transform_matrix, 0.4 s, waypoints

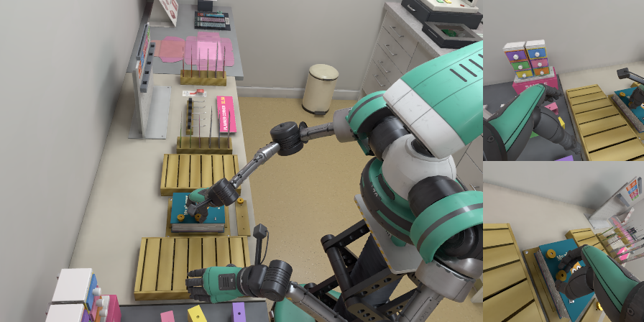R 562 -187 37, 1 0 -100, 51 -86 0, 22, tips 15 31 124, 23 68 125, 5 67 125, -9 40 59, -21 39 53. L 547 115 170, 0 -56 -83, -100 0 -1, 96, tips 15 12 123, 21 -106 124, 4 -106 125, -13 -107 122, -28 -104 102. Base. Camera 640 632 1001, -18 -73 -65, -98 16 9
right matrix: 0.860 0.511 0.005 0.562 0.511 -0.860 -0.002 -0.187 0.003 0.005 -1.000 0.037; gripper: 0.022; thumb: 0.015 0.031 0.124; index: 0.023 0.068 0.125; middle: 0.005 0.067 0.125; ring: -0.009 0.040 0.059; little: -0.021 0.039 0.053
left matrix: -0.006 -1.000 0.005 0.547 -0.829 0.002 -0.559 0.115 0.559 -0.007 -0.829 0.170; gripper: 0.096; thumb: 0.015 0.012 0.123; index: 0.021 -0.106 0.124; middle: 0.004 -0.106 0.125; ring: -0.013 -0.107 0.122; little: -0.028 -0.104 0.102
base: 0.000 0.000 0.000

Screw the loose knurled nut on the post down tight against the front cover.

right matrix: 0.171 0.985 -0.004 0.560 0.985 -0.171 0.001 -0.190 0.000 -0.004 -1.000 0.036; gripper: 0.026; thumb: 0.014 0.027 0.124; middle: 0.005 0.069 0.125; ring: -0.009 0.040 0.060; little: -0.021 0.039 0.055
left matrix: -0.006 -1.000 0.005 0.547 -0.830 0.002 -0.558 0.114 0.558 -0.008 -0.830 0.171
